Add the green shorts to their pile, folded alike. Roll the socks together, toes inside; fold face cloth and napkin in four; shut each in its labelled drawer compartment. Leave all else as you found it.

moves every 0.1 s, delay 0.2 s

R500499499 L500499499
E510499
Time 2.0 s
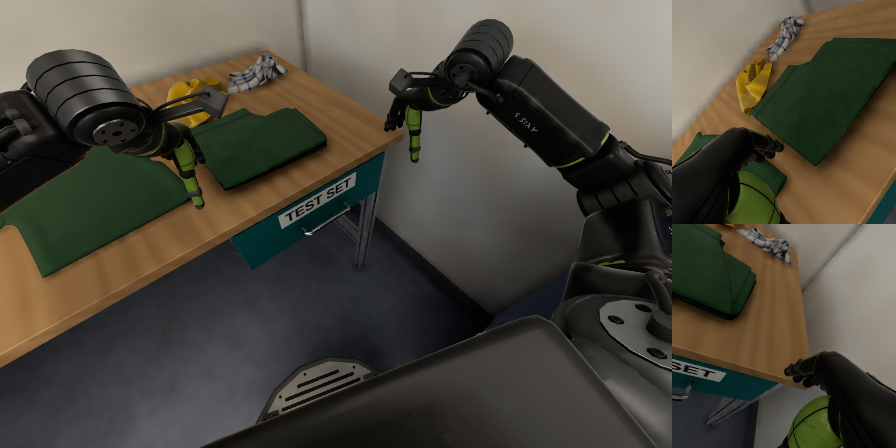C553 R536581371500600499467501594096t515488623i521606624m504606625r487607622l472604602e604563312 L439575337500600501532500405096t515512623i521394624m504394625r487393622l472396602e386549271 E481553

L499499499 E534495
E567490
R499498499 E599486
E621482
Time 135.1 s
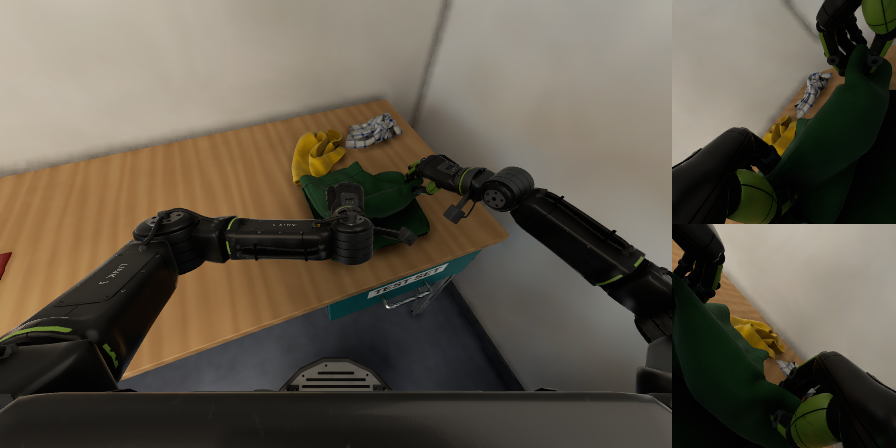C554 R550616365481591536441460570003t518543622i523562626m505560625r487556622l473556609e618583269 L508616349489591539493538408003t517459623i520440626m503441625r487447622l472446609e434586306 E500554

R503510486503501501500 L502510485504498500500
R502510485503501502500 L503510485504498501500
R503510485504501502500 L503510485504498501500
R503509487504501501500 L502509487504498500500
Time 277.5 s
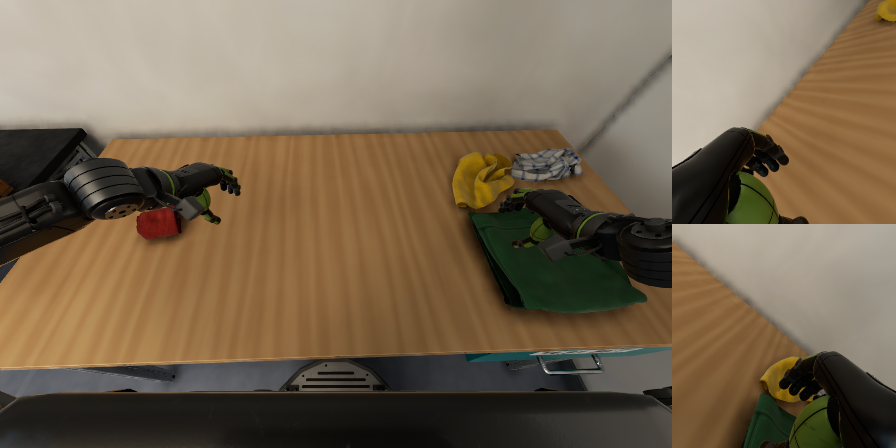C554 R590603326498596526493474596060t515510624i521584625m504585625r488585622l473584611e624509247 L441600341505598517466517408060t515490625i521416626m504415625r488415622l473413609e370558261 E500554

B501494499
B502487497
B503477494
B505467492
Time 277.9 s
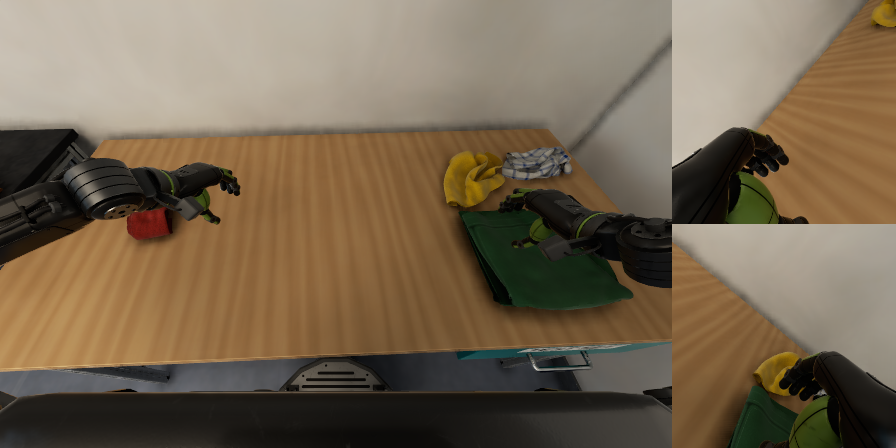C554 R590602326499596526493474596060t515510624i521584625m504585625r488585622l473584611e626509247 L441600341506598517466518408060t515490625i521416626m504415625r488415622l473413609e371558261 E500554

B506459491
B507453490
B507448488
B507444487
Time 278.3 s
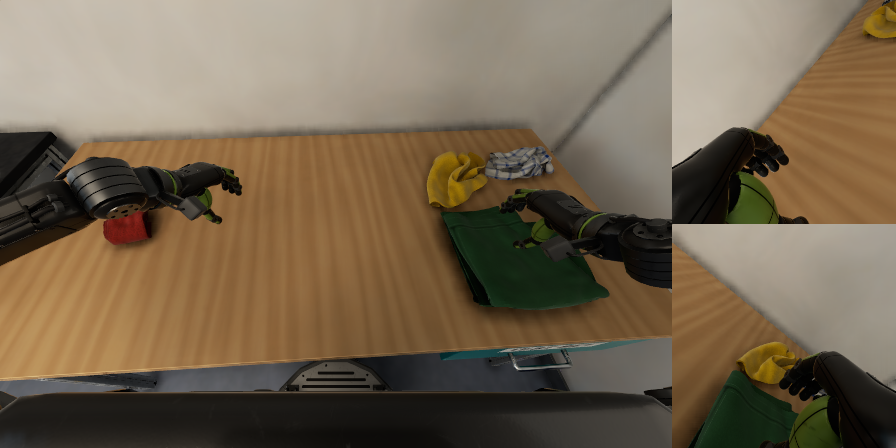C554 R591603326499596526493474596060t515510624i521584625m504585625r488585622l473584611e627510246 L442600341506598517466518408060t515490625i521416626m504415625r488415622l473413609e372558262 E500554

B508441486
B508440486
B508439486
B508440486
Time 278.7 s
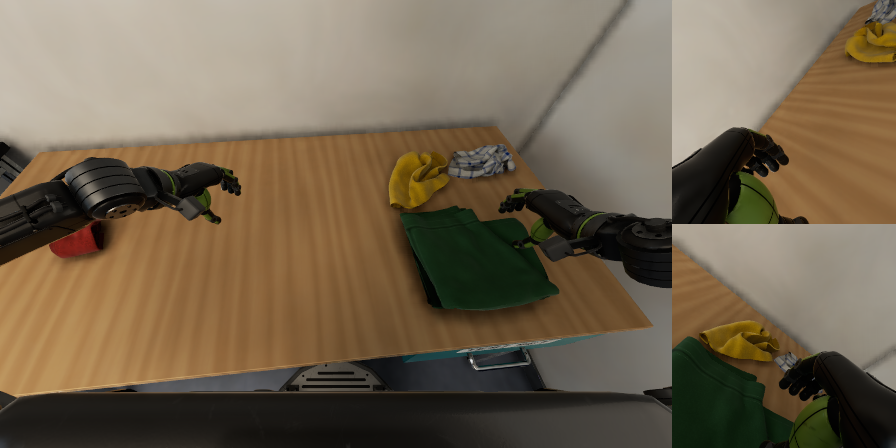C554 R591602326499596526493474596060t515510624i521584625m504585625r488585622l473584611e626509246 L441600341506598517466518408060t515490625i521416626m504415625r488415622l473413609e371558262 E500554

B508443487
B508447488
B507452489
B506459490
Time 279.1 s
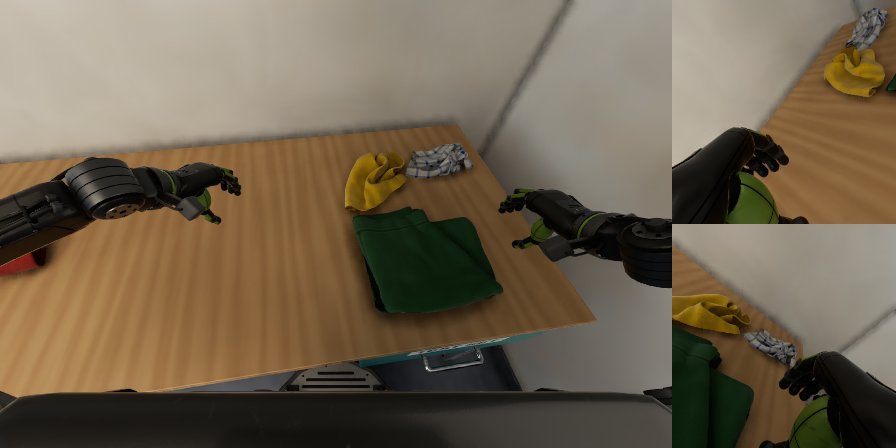C554 R590603326498596526493474596060t515510624i521584625m504585625r488585622l473584611e628509246 L441600341505598516466517408060t515490625i521416626m504415625r488415622l473413609e373558262 E500554

B504466492
B503474494
B503483496
B502492498
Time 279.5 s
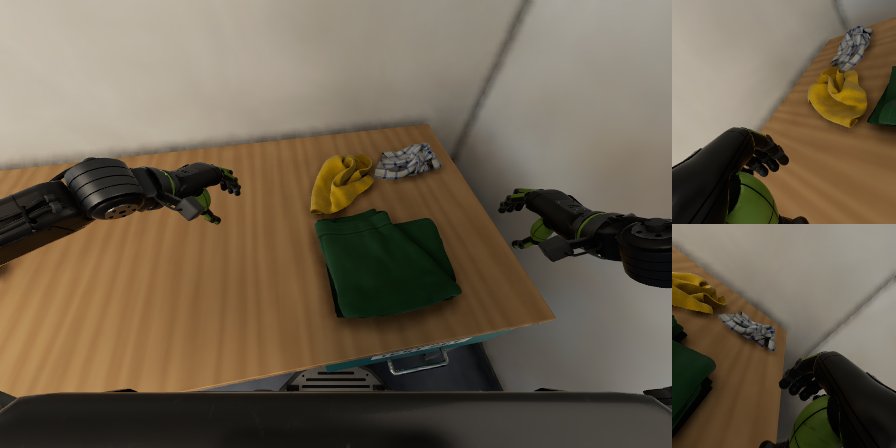C554 R590603326498596526493474596060t515510624i521584625m504585625r488585622l473584611e624509246 L441600341505598516466517408060t515490625i521416626m504415625r488415622l473413609e370558261 E500554

hold
hold
hold
hold
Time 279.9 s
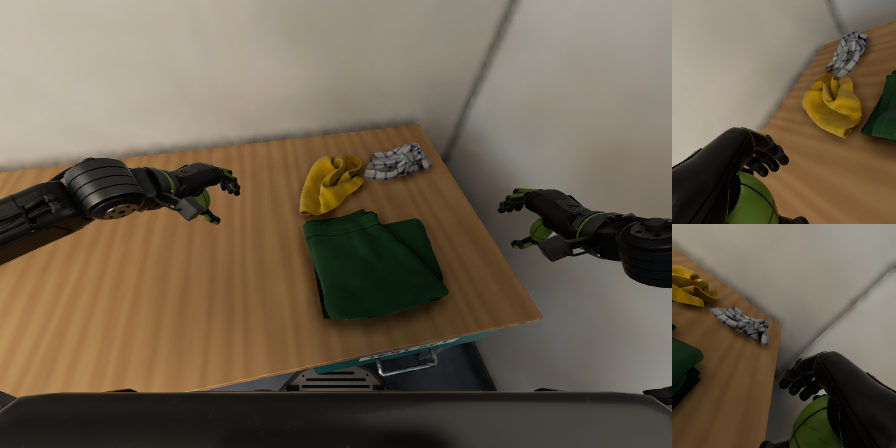C554 R590603326498597526493474596060t515510624i521584625m504585625r488585622l473584611e624509246 L440600341505598517466517408060t515490625i521416626m504415625r488415622l473413609e369558261 E500554

hold
hold
hold
hold
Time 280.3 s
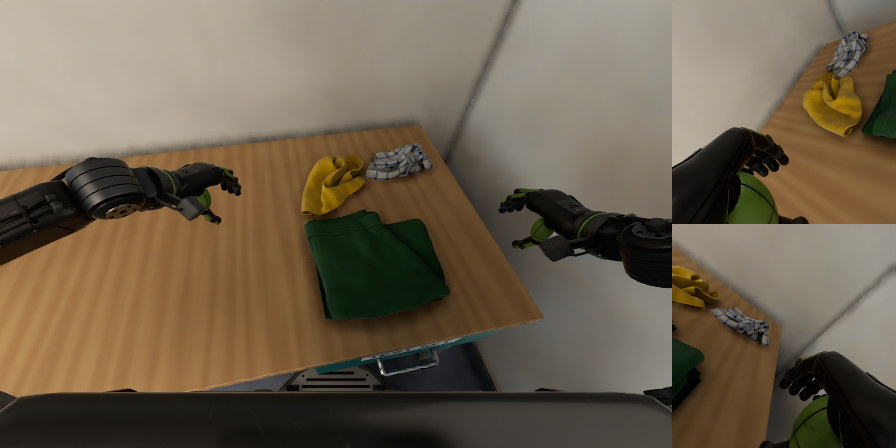C554 R591603326499596526493474596060t515510624i521584625m504585625r488585622l473584611e626509246 L441600341506598517466517408060t515490625i521416626m504415625r488415622l473413609e371558262 E500554

hold
R500499500
R503499502501501500500
R507499505502502499500e505508496
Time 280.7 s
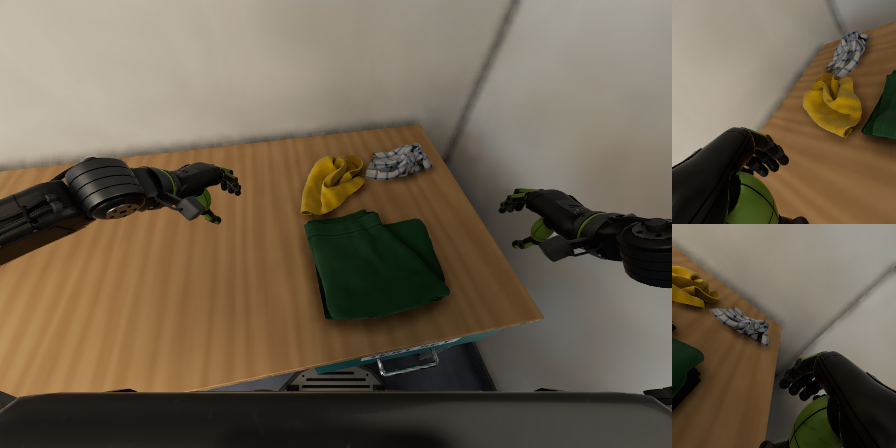C554 R591603326498596526493474596060t515510624i521584625m504585625r488585622l473584611e626509246 L441600341506598517466517408060t515490625i521416626m504415625r488415622l473413609e371558262 E500554

R511498508503502498500e507513493
R514498511504503498500e509518492
R517499514504504498500e510523492
R519501517504504498500e511528493
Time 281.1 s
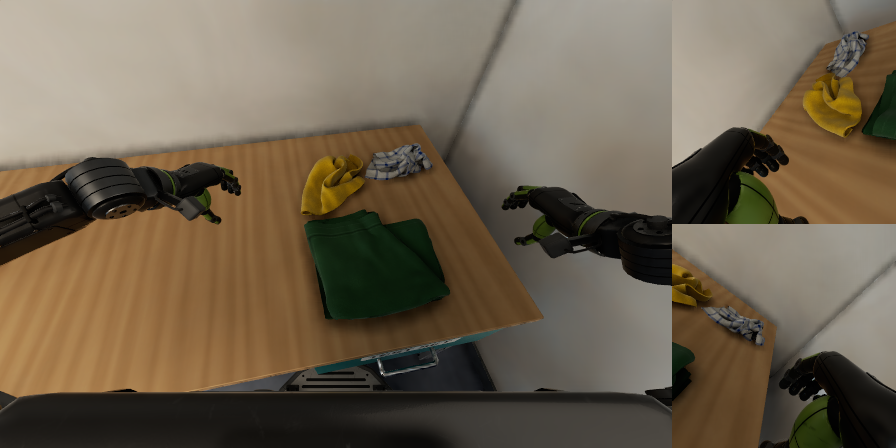C554 R593602329500596529495471596060t515510624i521584625m504585625r488585622l473584611e627513245 L441600341506598517466517408060t515490625i521416626m504415625r488415622l473413609e371558261 E500554

R520503518504505498500e512534492
R519505519504505498500e511539495
R517508521503504499500e509544498
R513511523501503499500e507546502
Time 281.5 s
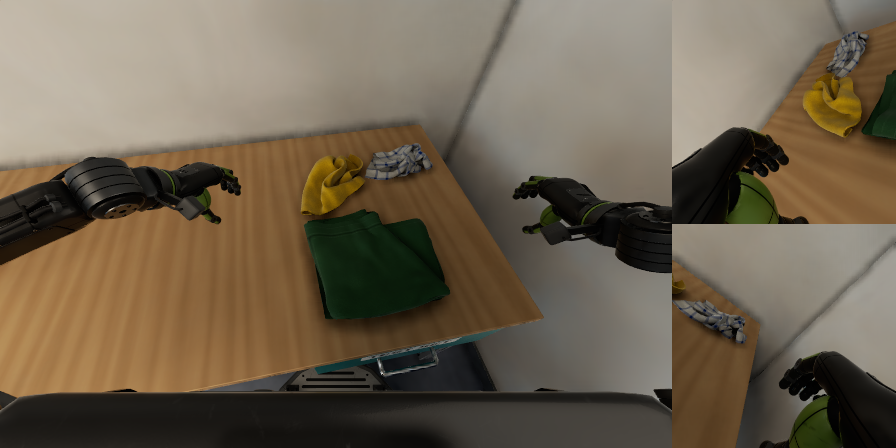C554 R601603336504594534499466594060t515510624i521584625m504585625r488585622l473584611e632525242 L441600341506598517466517408060t515490625i521416626m504415625r488415622l473413609e371558262 E500554

R507514524500502499500e503548509
R500516526499500500500e500550513
R492517528498498501500e495551519
R482516531498495501500e491547525
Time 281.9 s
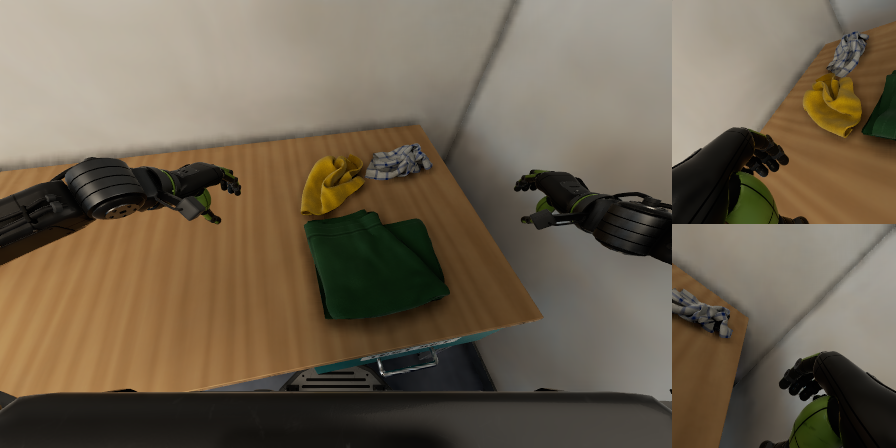C554 R607609347508593536504464593060t515510624i521584625m504585625r488585622l473584611e635545243 L441600341506598517466518408060t515490625i521416626m504415625r488415622l473413609e371558262 E500554

R473516532497492501500e486545530
R464512534497489501500e482541534
R456508534498487501500e479534537
R448503533499484501500e475530539
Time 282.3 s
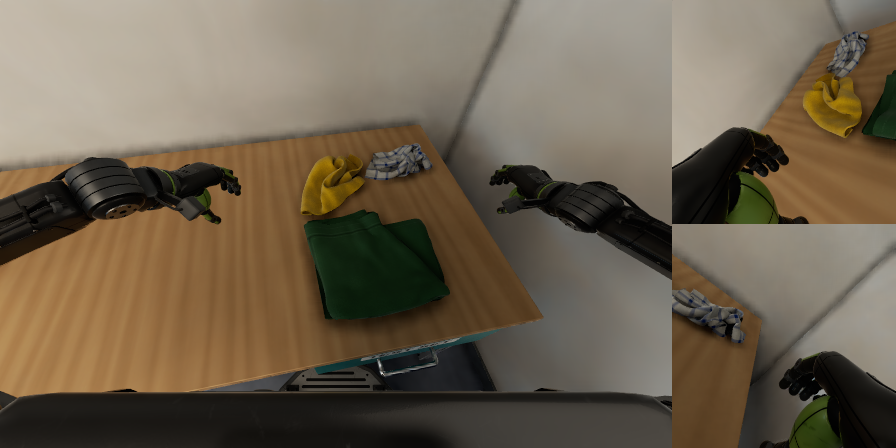C554 R602616359504594533499467595060t515510624i521584625m504585625r488585622l473584611e631567253 L441600341505598517466517408060t515490625i521416626m504415625r488415622l473413609e371558261 E500554

R441498529500482502500e473525538
R437494522501480503500e472520535
R435490517502479503500e471516532
R437487514503480503500e471512530
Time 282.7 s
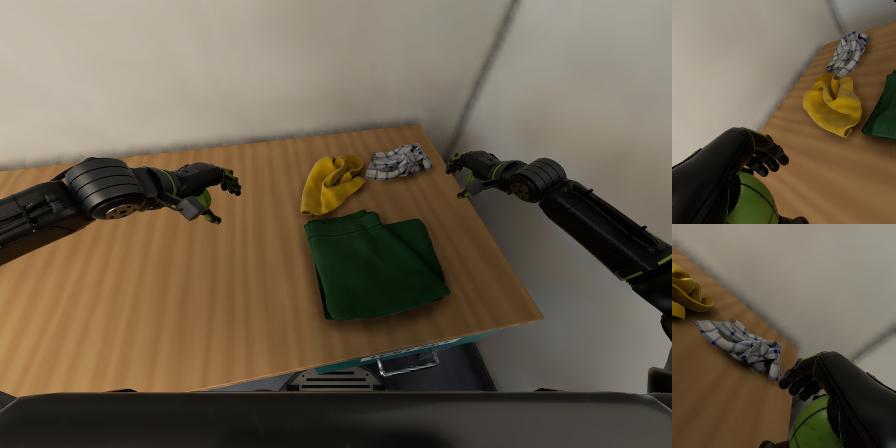C554 R577619375493596529476470592060t515510624i521584625m504585625r488585622l474584611e620580270 L441600341506598516466517408060t515490625i521416626m504415625r488415622l473413609e371558261 E500554

R441485510504481503500e473509527
R447484507505483503500e476506524
R454484505505485502500e478504520
R462485503504488502500
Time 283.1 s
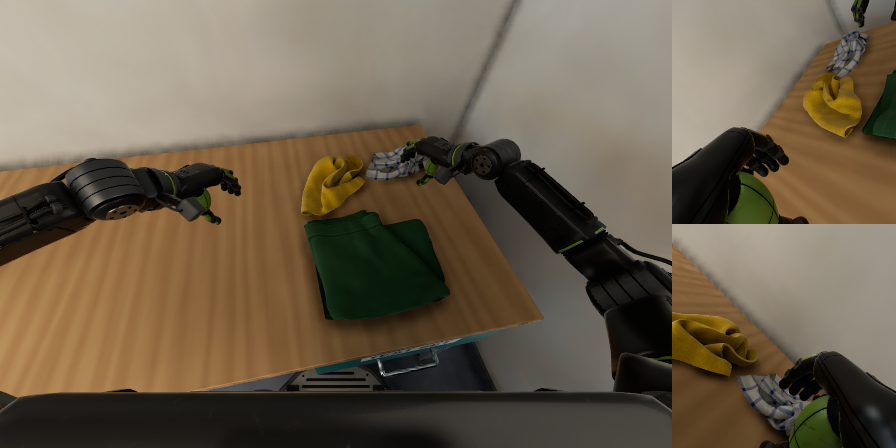C554 R549614382480594528450466579060t515510624i521584625m504585625r488585622l473584611e608586284 L441600341506598517466517408060t515490625i521416626m504415625r488415622l473413609e371558261 E500554

R471487501504491502500
R480491499503493501500
R489494499502496501500
hold
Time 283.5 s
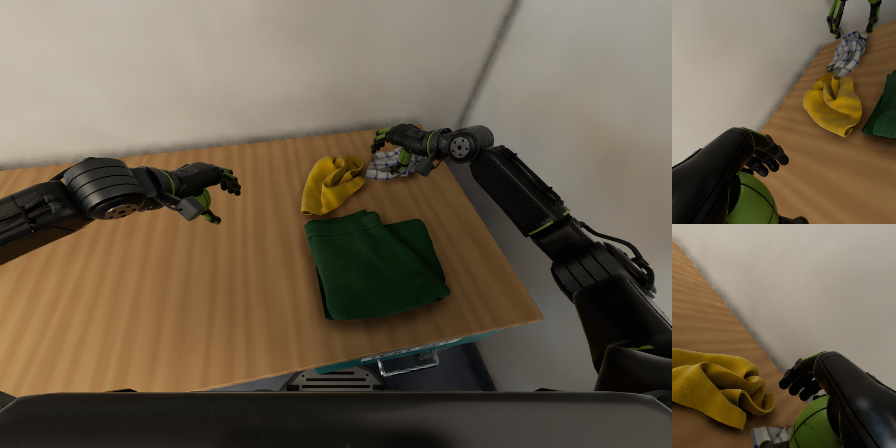C554 R532608384472592529438460567060t515510624i521584625m504585625r488585622l474584611e600586291 L441600341506598517466517408060t515490625i521416626m504415625r488415622l473413609e371558261 E500554

R501499499
hold
hold
hold
hold
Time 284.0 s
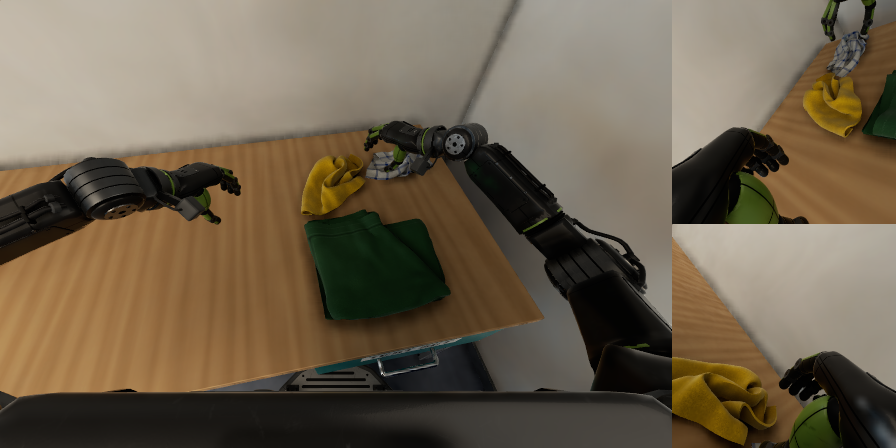C554 R528606384470591530435458563060t515510624i521584625m504585625r488585622l474584611e598586292 L441600341506598517466517408060t515490625i521416626m504415625r488415622l473413609e371558261 E500554

hold
R502499499
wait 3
R499503500t500503500i500499500m500499500r500499500l499502499
R498506501t500509500i500496500m500498500r500496500l499500499
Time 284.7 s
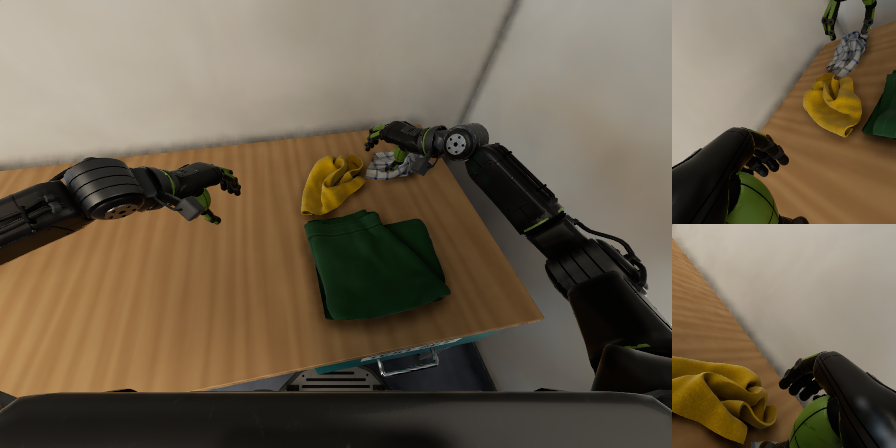C554 R528606384470591530435458563060t515510624i521584625m504585625r488585622l474584611e598586292 L441600341506598517466517408060t515490625i521416626m504415625r488415622l473413609e371558261 E500554

R497510502t500504500i500498500m500499500l499500498
R496513504t500513499i500493500m500495500r500495500l499499498
R495514504t500499500i500497500l499504498
R496514504t500507499i500495500m500498500r500496500l499497499
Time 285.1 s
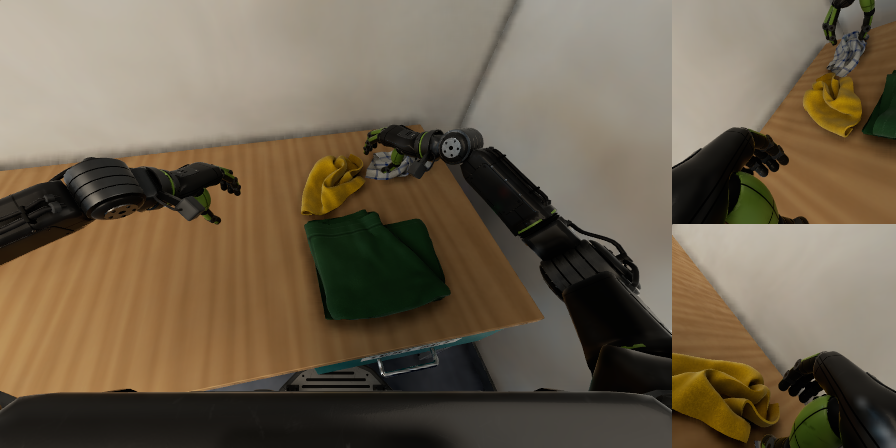C554 R527610385470591530435458563052t515515624i521581625m504583625r488581622l473582611e597587292 L441600341506598517466517408060t515490625i521416626m504415625r488415622l473413609e371558261 E500554

R496514504500500500500t500497500i500498500m500496500
R496515504t500506500i500496500m500499500r499496500l500493500
R496515504t500499500m500496500l500497500
R495514504t500502500m500499500r500496500l500497500
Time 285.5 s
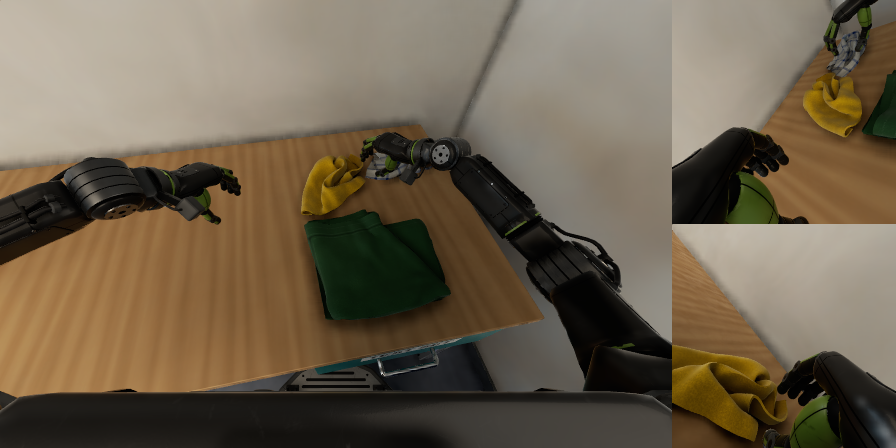C554 R525616387470591529435458563043t515520624i521577626m504580625r488578622l472579609e593590293 L441600341506598517466517408060t515490625i521416626m504415625r488415622l473413609e371558261 E500554

R496512503t501511498i500493499m500496500l500498500
R497511503t500501500i500497500m500495500r500497500l500498500
R498508502
R499504501t499499501i500499500m500499500l500499500
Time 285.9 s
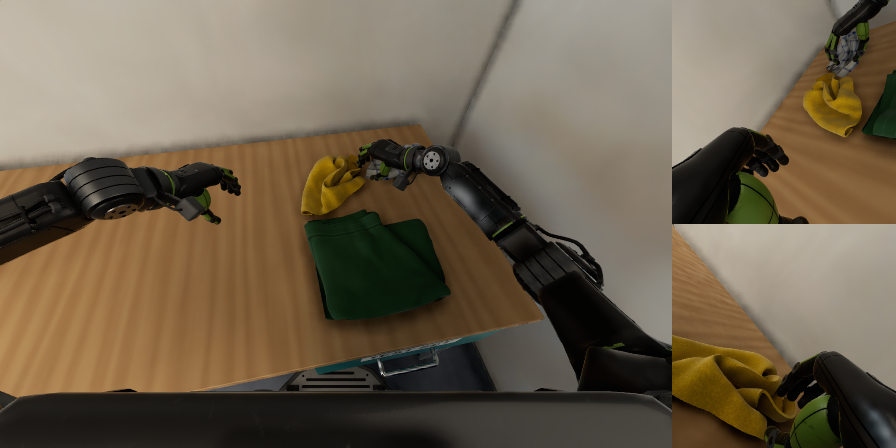C554 R523623389470591529435458563032t516526623i521571625m504575625r488573622l472575609e589592294 L441600341506598517466517408060t515490625i521416626m504415625r488415622l473413609e371558261 E500554

R500501500t500498501i500501500m500499500
hold
R501499499t500498500
hold
R500500499t500499500r500501500
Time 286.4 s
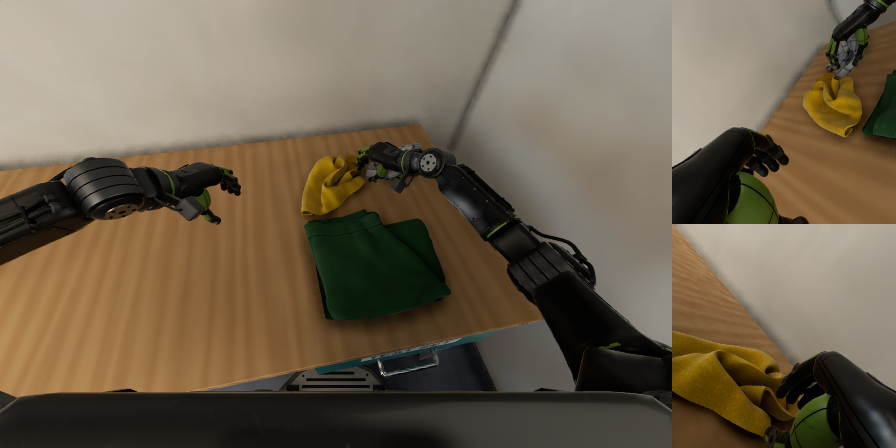C554 R522626390470591530435458563034t515523625i521571625m504572625r487572622l472574609e587593295 L441600341506598517466517408060t515490625i521416626m504415625r488415622l473413609e371558261 E500554

R498505501502499502500
R496512503504499504500t500499500i500501500m500501500l500501500
R496515503504499504500
R496516502503499503500
R497515501502500502500
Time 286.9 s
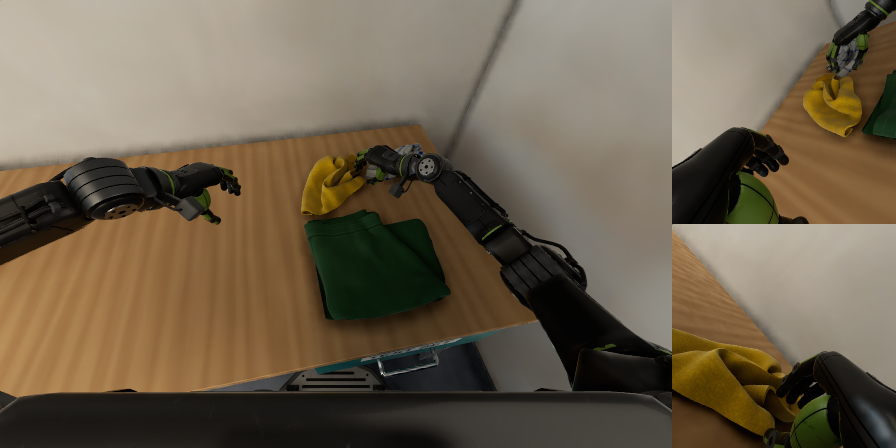C554 R521630391466588532436453561035t515522624i521572625m504572625r487573622l473575609e585595294 L441600341506598517466517408060t515490625i521416626m504415625r488415622l473413609e371558261 E500554

R499515500501500501500
R500509500
hold
hold
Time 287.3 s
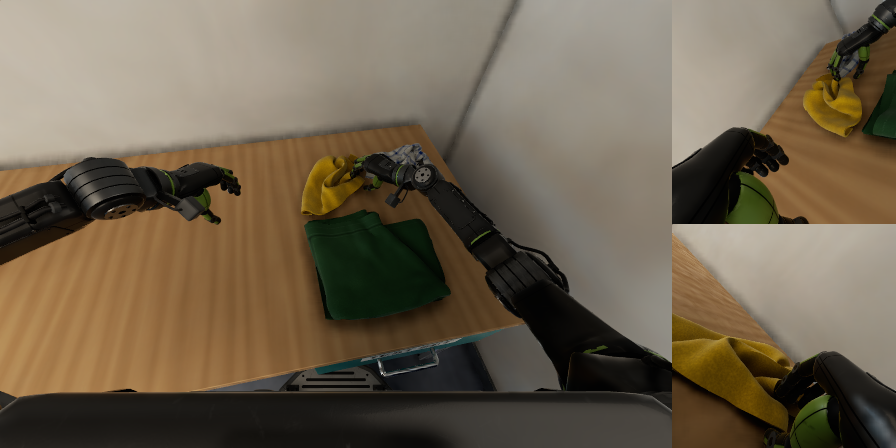C554 R519636392464587534437450559036t515521624i521572625m504572625r487573622l473575609e580598293 L441600341506598517466517408060t515490625i521416626m504415625r488415622l473413609e371558261 E500554

hold
R500499499t500501500r500496500l500495500
R500499500t500506499i500497500m500499500r500495500l500494500
R499500500t501516496i500492498m500496499
R499500500t501518496i500490498m500495499r500497500
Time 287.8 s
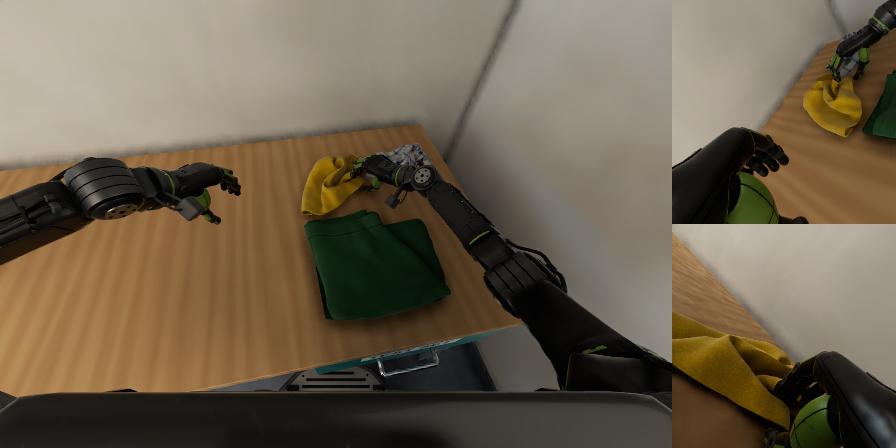C554 R519637392464587534437450559035t515522624i521572625m504572625r487571622l473573609e579598293 L441600341506598517466517408060t515490625i521416626m504415625r488415622l473413609e371558261 E500554

R500500500t502522493i500488497m500493498r500498500l500498500
R500499500t499494503i500500502m500497501r500498500l500498500
R500499500i500503502m500498501
R500500500t499495503i500501501m500500501r500496500l500496500
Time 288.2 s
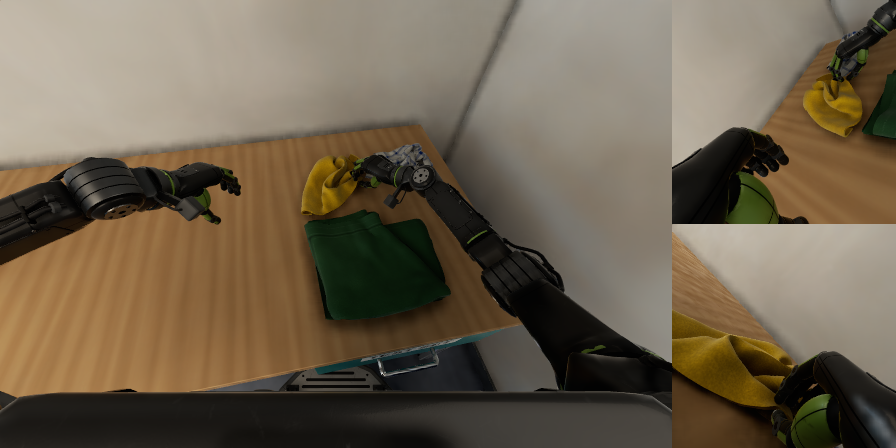C554 R519637393464587534437450559005t516543619i521561623m504566624r487566622l473569609e579599294 L441600341506598517466517408060t515490625i521416626m504415625r488415622l473413609e371558261 E500554

R500500500t502516494i500491497m500496498r500495500l500495500
R499499500t502522492i500489496m500495498
R499499500t499495502i500500501m500497501l500499500
R500500500t499488504i500505502r500494500l500495500
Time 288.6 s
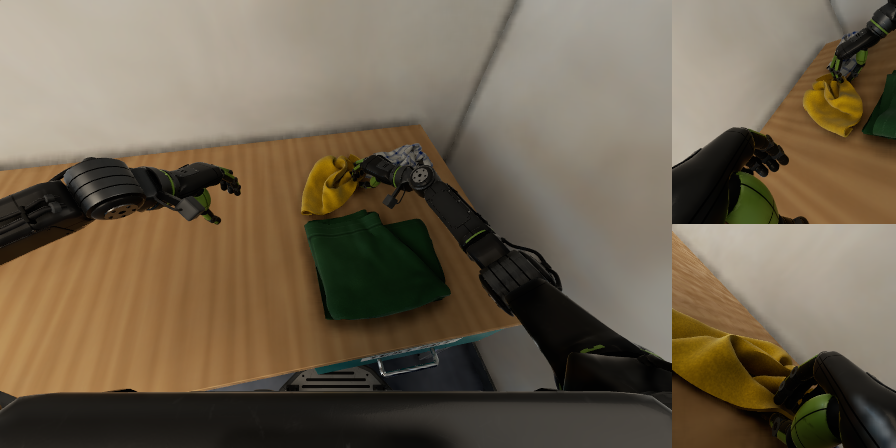C554 R518638393464587534437450559010t516538622i521561624m504565624r487563622l473565609e578598294 L441600341506598517466517408060t515490625i521416626m504415625r488415622l473413609e371558261 E500554

R500500500m500498501
R499500501m500495500r500494500l500495500
R499501500r500494500l500495500
R500502500i500501500m500496500r500494500l500495500
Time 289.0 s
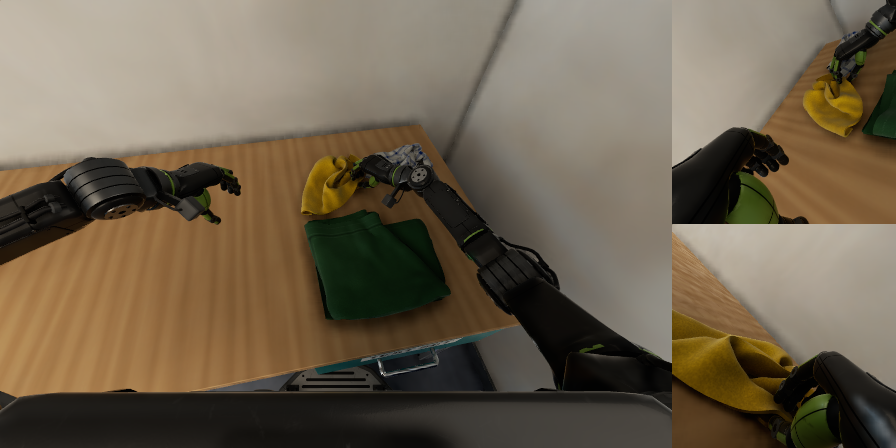C554 R518638394464587534437450559013t515535624i521563625m504561625r487556622l473559609e577598295 L441600341506598517466517408060t515490625i521416626m504415625r488415622l473413609e371558261 E500554

Rm500495500r500494500l500495500
Rr500495500l500495500
Rm500495500l500495500
Rm500495500
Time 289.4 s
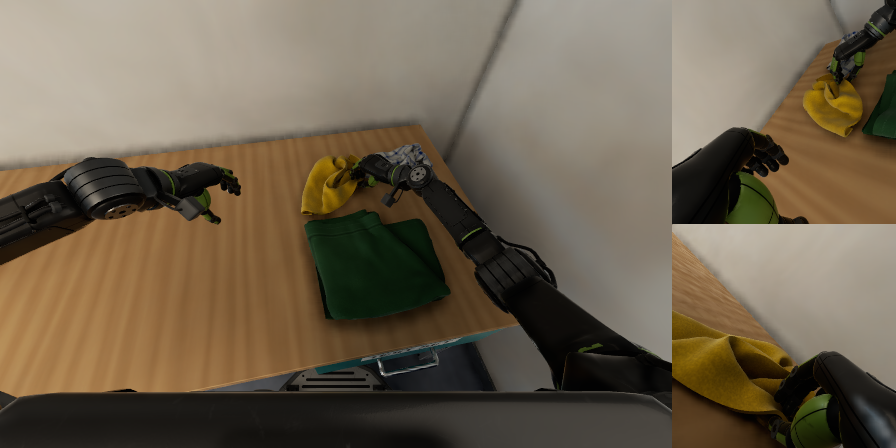C554 R517638395464587534437450559011t515534624i521564625m504555625r487549622l473553609e576598295 L441600341506598517466518408060t515490625i521416626m504415625r488415622l473413609e371558261 E500554

Rm500495500
Rm500495500
Rt501511497i500493498m500498498r500505500l500505500
Rt502522492i499487496m500495496l500504500
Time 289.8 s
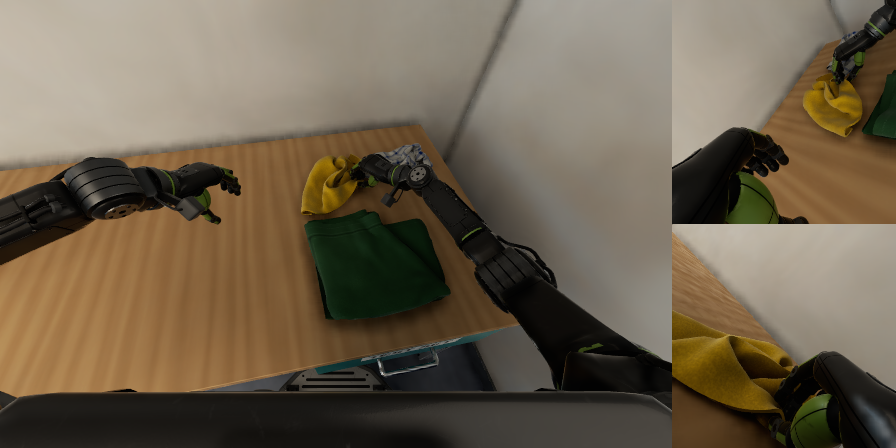C554 R517638395464587534437450559008t515534624i521565625m504550626r487547622l473549609e576598295 L441600341506598517466517408060t515490625i521416626m504415625r488415622l473413609e371558261 E500554

Rt503529487i499483494m501493495r500503500
Rt502524489i499488496
hold
Rt502522489i500489496m500490495l500499500
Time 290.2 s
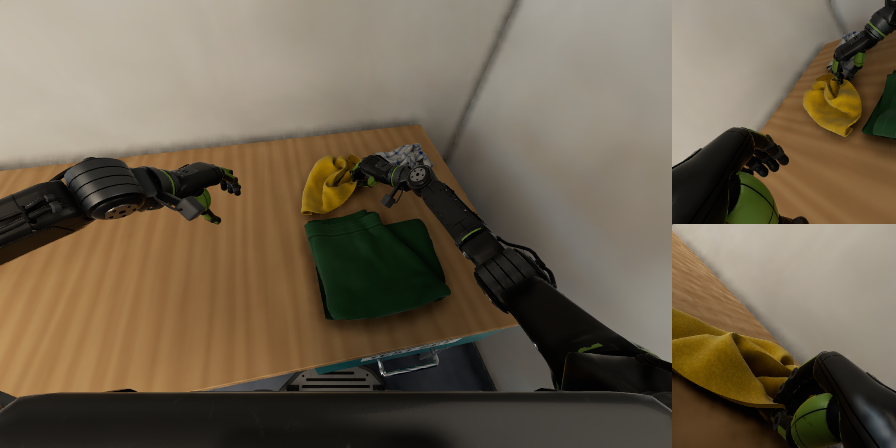C554 R517639394464587534437450559000t517543622i521558624m505551625r487551622l473553609e576598295 L441600341506598516466517408060t515490625i521416626m504415625r488415622l473413609e371558261 E500554

Ri500488495r500499500
R500497499t502522489
R500492499500501500500m500489495l500499500
R499485499501502501500
R497477499
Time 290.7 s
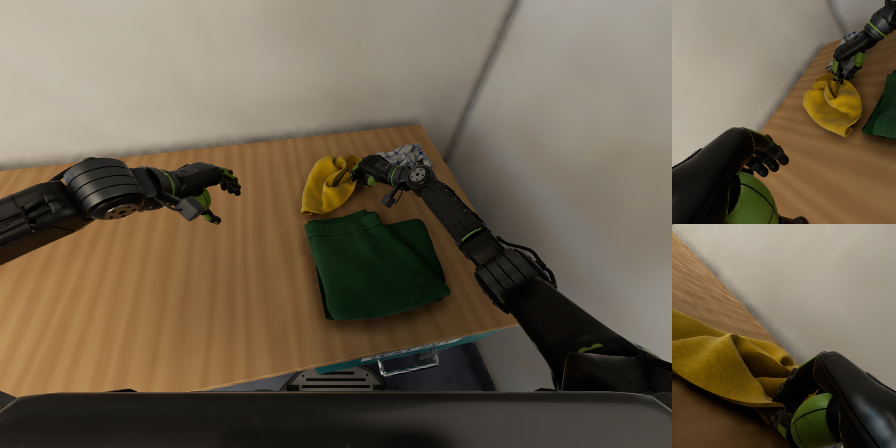C554 R517638394464587534437450560000t518543622i521557624m505551626r487550622l473552609e576598295 L441600341506598517466517408060t515490625i521416626m504415625r488415622l473413609e371558261 E500554

R496473498501501501500t501523489r500499500
R496471499501502501500i499487495
R496473499501502501500e510491503
R496472499502502502500m500489494e509491503
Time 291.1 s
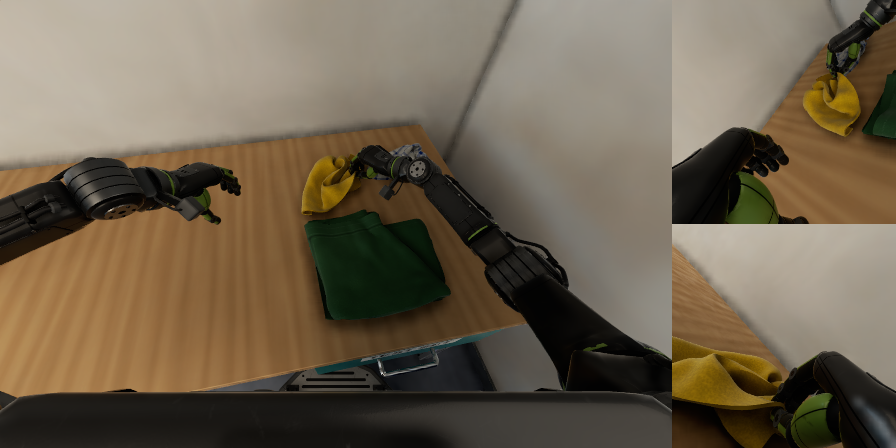C554 R516628394464586536439449560000t518543622i522558624m505551626r487549622l473551609e580597295 L441600341506598517466517408060t515490625i521416626m504415625r488415622l473413609e371558261 E500554

R495472498502502503500l500499500
R494472498502502502500m500488494
R494473497502502502500
R494473497502502502500r500499500
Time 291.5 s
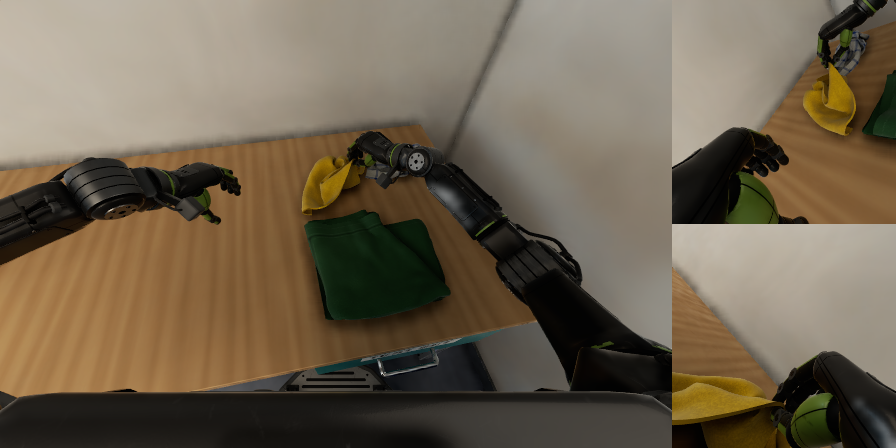C554 R513617394463584540443445561000t518543622i522557624m504551626r487549622l473551609e583593296 L441600341506598517466517408060t515490625i521416626m504415625r488415622l473413609e371558261 E500554

R494473498502502501500t501523489i498486495l500499500
R494473498502502501500
R494473498501502502500
R494473498501502502500t502524488i499485494r500499500l500499500
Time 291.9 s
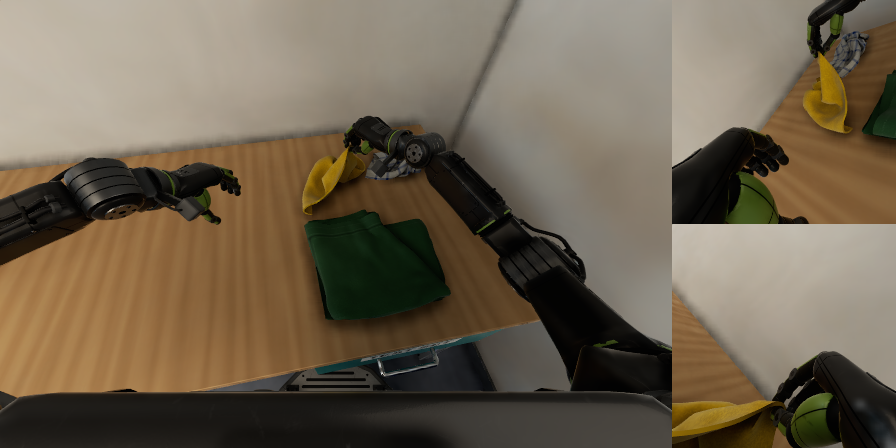C554 R511607394462582543445443561000t518544622i521558624m502549626r487548622l473550609e584592297 L441600341506598517466517408060t515490625i521416626m504415625r488415622l473413609e371558261 E500554

R494473498502501501500
R494473497502501501500m503489495
R494474497
R495476498501501501500
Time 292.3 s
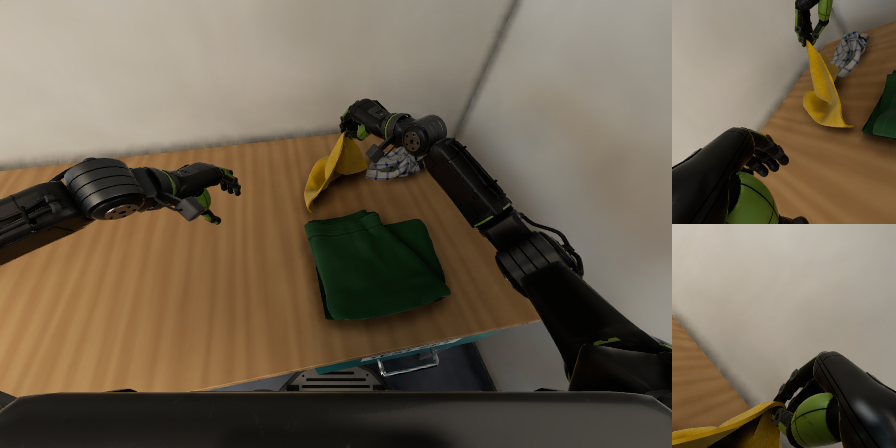C554 R507594393462580546448440561000t517544622i520558625m502549626r487547622l473549609e583591299 L441600341506598517466517408060t515490625i521416626m504415625r488415622l473413609e371558261 E500554

R496480498501501501500
R498486498
R499490499
R500494499501501501500
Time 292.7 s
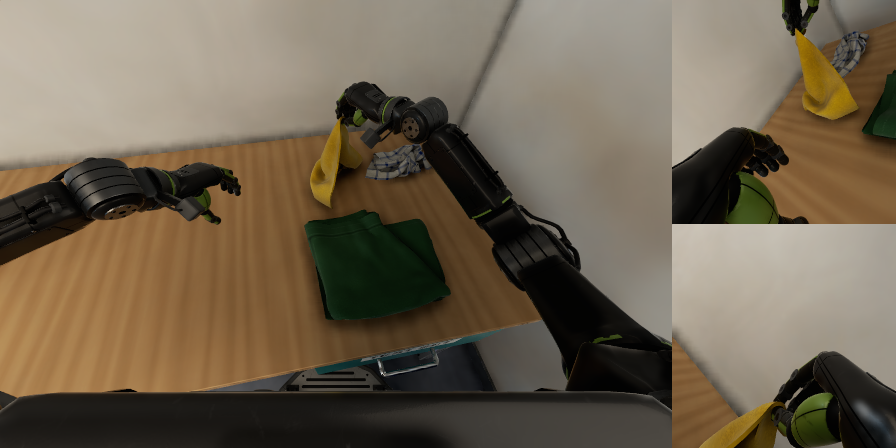C554 R505585393461579547450439561000t517544622i520558625m502548626r487547622l473549609e581589301 L441600341506598517466517408060t515490625i521416626m504415625r488415622l473413609e371558261 E500554

hold
R501499499500500500500
hold
hold
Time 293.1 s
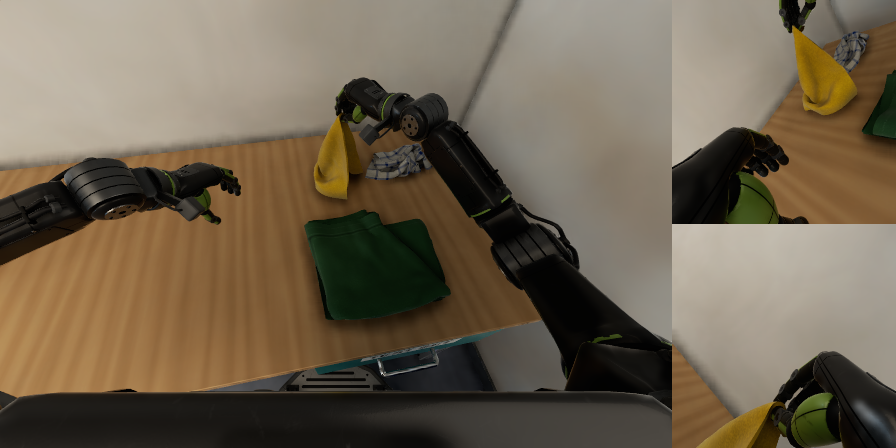C554 R504583393461579548451438561000t517544622i520558625m502548626r487547622l473549609e580588301 L441600341506598517466517408060t515490625i521416626m504415625r488415622l473413609e371558261 E500554

hold
R501499498
hold
hold
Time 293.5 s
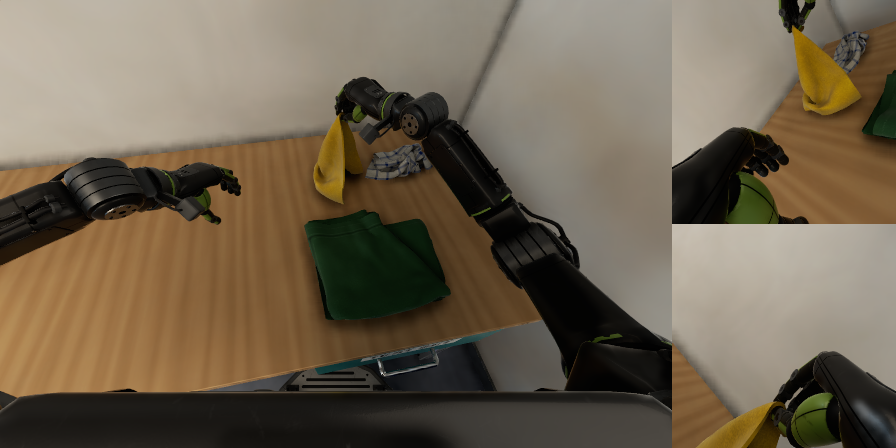C554 R504583393462579548451439561000t517544622i520558625m502548626r487547622l473549609e580588301 L441600341506598517466517408060t515490625i521416626m504415625r488415622l473413609e371558261 E500554

hold
hold
hold
hold
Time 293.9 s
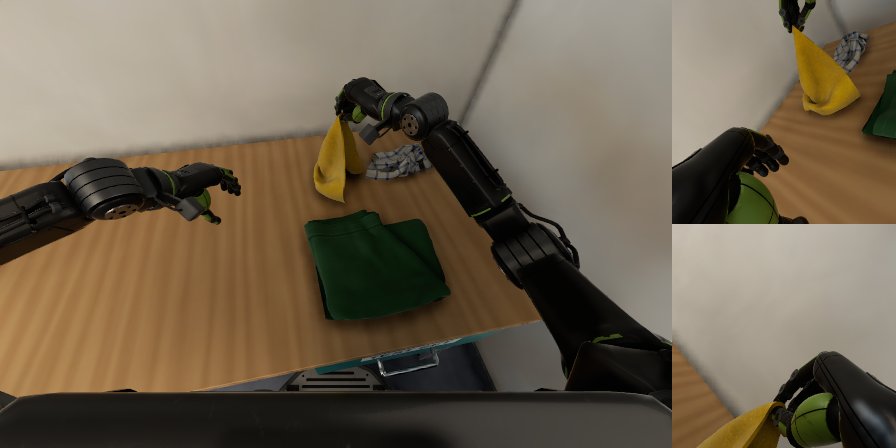C554 R504583393462579548451439561000t517544622i520558625m502548626r487547622l473549609e580588301 L441600341506598517466517408060t515490625i521416626m504415625r488415622l473413609e371558261 E500554

hold
hold
hold
R501492499501502501500
